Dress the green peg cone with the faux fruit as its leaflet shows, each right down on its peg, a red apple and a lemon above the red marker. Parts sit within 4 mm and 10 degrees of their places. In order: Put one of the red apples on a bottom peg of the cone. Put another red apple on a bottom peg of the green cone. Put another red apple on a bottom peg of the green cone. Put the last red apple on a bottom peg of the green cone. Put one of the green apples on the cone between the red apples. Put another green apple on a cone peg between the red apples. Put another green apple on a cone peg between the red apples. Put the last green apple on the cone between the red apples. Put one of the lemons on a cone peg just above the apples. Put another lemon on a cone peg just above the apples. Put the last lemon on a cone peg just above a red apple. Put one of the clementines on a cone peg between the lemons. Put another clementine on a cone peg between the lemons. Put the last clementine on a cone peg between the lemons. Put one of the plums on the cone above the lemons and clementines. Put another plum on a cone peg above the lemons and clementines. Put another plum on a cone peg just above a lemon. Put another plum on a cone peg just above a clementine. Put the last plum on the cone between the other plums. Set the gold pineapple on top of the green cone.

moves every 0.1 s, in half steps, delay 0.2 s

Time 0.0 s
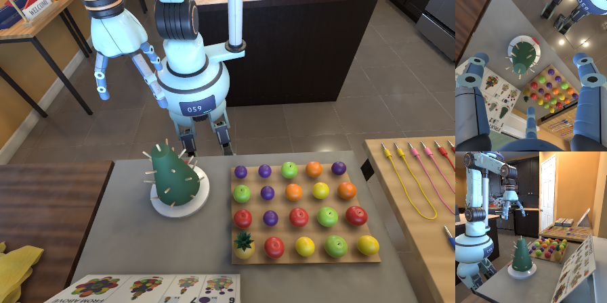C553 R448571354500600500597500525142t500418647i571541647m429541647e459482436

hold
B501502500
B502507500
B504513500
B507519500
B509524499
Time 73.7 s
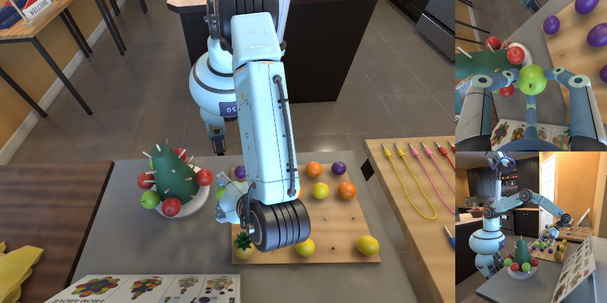C553 R486630315462571559539570441045t500470646i527516646m474515646e504547353

R446534507513494511500
R465530512509496506500
R482516509
hold
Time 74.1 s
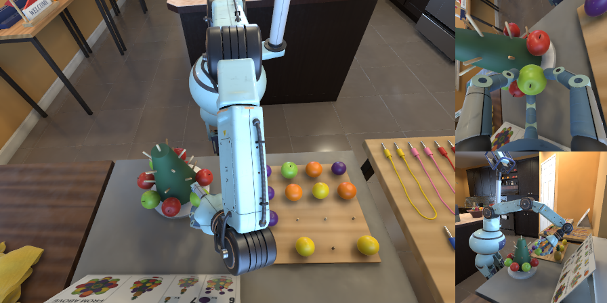C553 R472636315453560565536580452045t500470646i527516646m474515646e500556350

hold
hold
R503502501
R503506501
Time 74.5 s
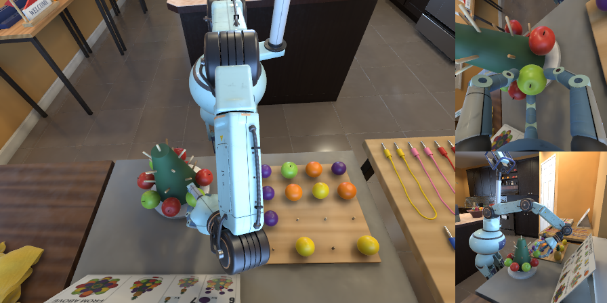C553 R470638316452558566535582454045t500470646i527516646m474515646e499558350

R503510501
R499510503
R498508504
R494508506
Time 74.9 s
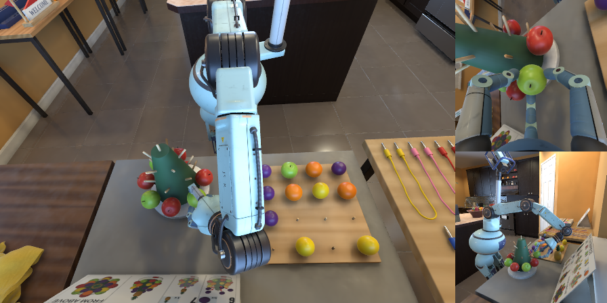C553 R470640317451558566535582454045t500470646i527516646m474515646e500558350

R494508506
R494508506
R494508506
R494508506i486490494
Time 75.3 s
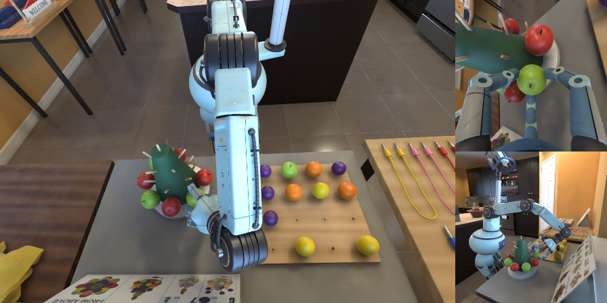C553 R469642318451558566535582454045t500470646i527516646m474515646e499558350

R496508505
R496508505
R494508506
R494508506
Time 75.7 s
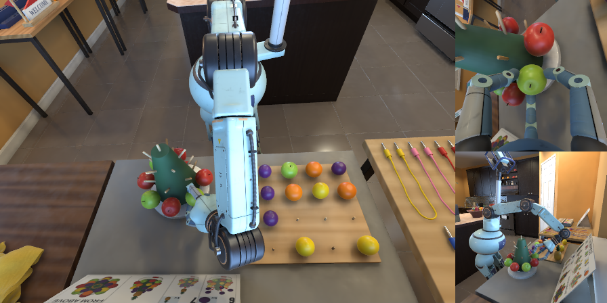C553 R468643319451558566535582454045t500470646i528516646m474515646e499558350

hold
R497504502
Rt500513496i484490494m514491495
hold
R500500500t500514495i483490493m515491494
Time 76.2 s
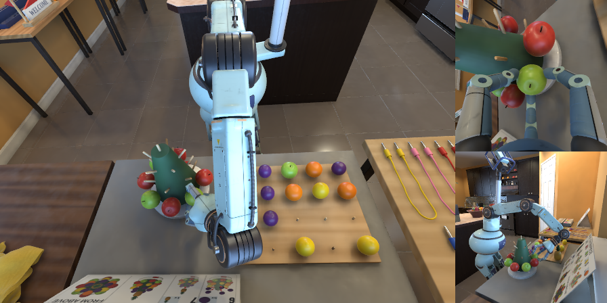C553 R467644320451558565535582454045t500469646i528515646m474515646e498558350

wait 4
Rt500508498i491494497m509495497
Rt500501500i499499500m501499500
Rt500498500i502501500m498501500
Rt500496500i503502500m497502500
Rt500493500i506504500m493504500
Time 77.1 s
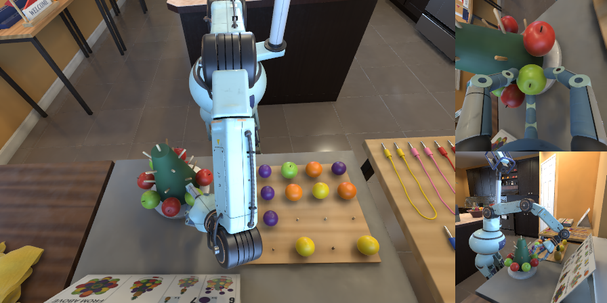C553 R467644320451558566535582454048t500468647i529516646m473515646e498558350

Rt500493500i506504500m493504500
Rt500496500i503502500
hold
R503494493
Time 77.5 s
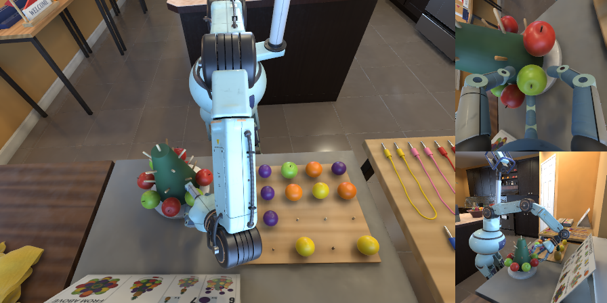C553 R467644320451558566535582454063t500461647i535519646m466519646e498558350

R513484483
R524476478499498498500
R533468489497492495500
R546464507492488491500
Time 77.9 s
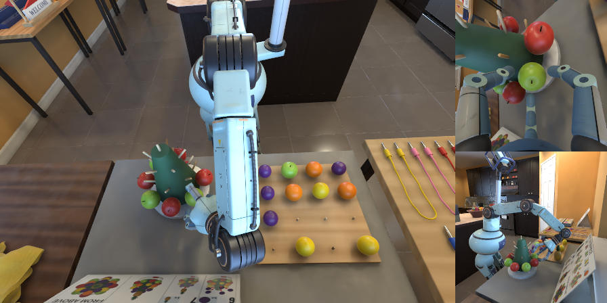C553 R470641317451558565536581454063t500461647i535519646m465520646e499559350

R566462528487482487500
R583466540487476487500
R595472545485474488500
R601480546485474488500
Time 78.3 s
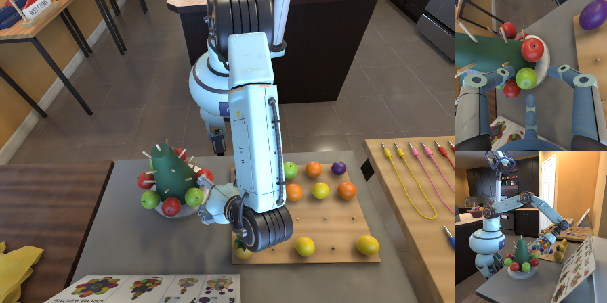C553 R481635320449566555546575453064t500461647i535519646m465520646e505545354

R601486546485474488500
R601492546485474488500
R599496547485476488500
R599500547487476487500
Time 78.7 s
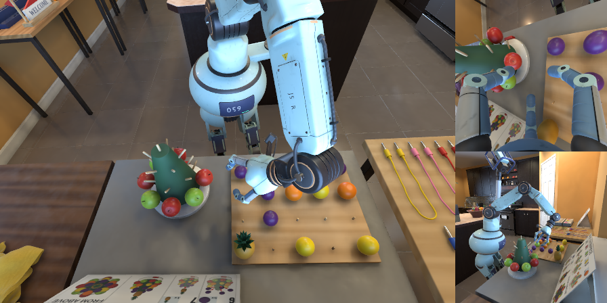C553 R503631329445576536562565457063t500461647i535519646m465520646e517526365

R599504547486476485500
R598508545486476485500
R598514545485474483500
R593518541487474482500
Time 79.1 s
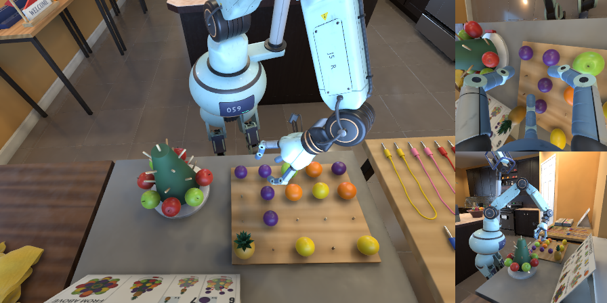C553 R525632339448584516575554463063t500461647i535519646m465520646e527515377

R579520534490476483500
R560524525492478486500
R537528515494484490500
R520526509498490492500
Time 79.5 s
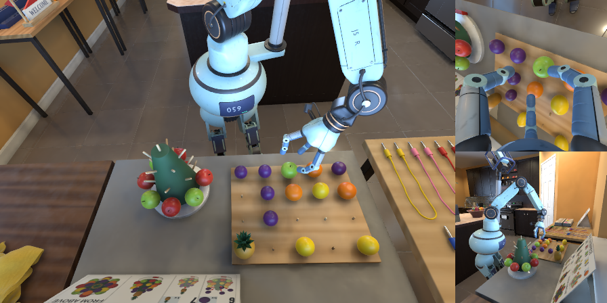C553 R545637347457590497588541476064t500461647i535519646m465520646e536511387

hold
hold
hold
R491518501
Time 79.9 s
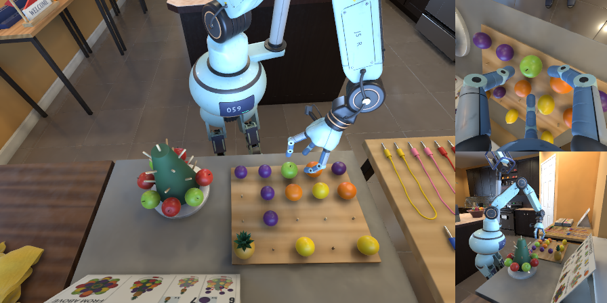C553 R548640348460592494590538479064t500461647i535519646m465520646e538512387

R483538499
R479548496
R479546496
R483538499
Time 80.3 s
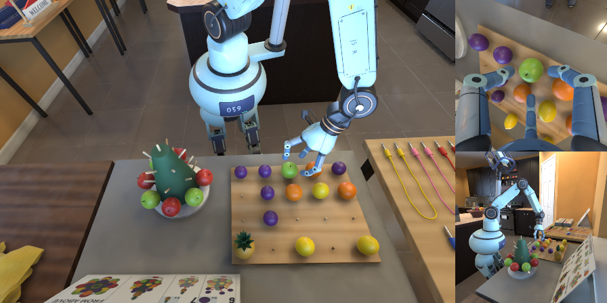C553 R545647348460592494590538479064t500461647i535519646m465520646e539515384

R488528500
R495514499
hold
R500500500
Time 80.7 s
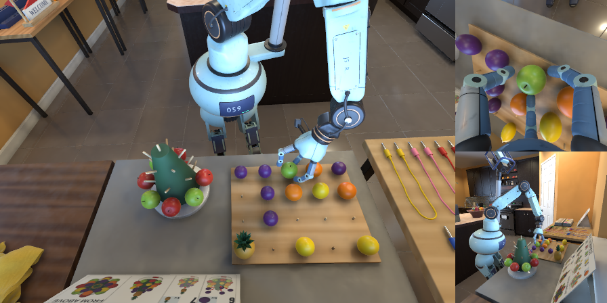C553 R542653348460592494590538479064t500461647i535519646m465520646e539519381

hold
Rt500505500i495498500m505498500
Ri491496500m509495500
Rt500505500i496498500
Rt500505500i496498500m503498500
Rt500501500i499499500
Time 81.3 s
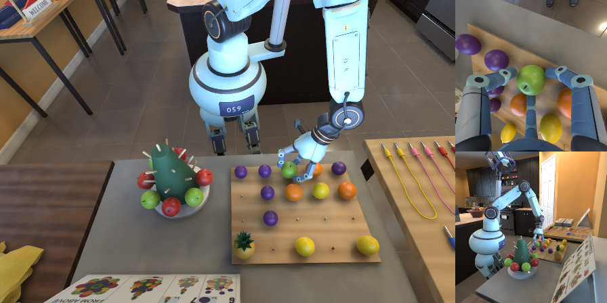C553 R542653348460592494590538479051t500465647i529517646m472516646e539519381

Rt500507498i490494497m509495497
Rt500516494i479488491m521488491
Rt500523490i472484485m529484485
R500496500t500520492i475485487m526485487
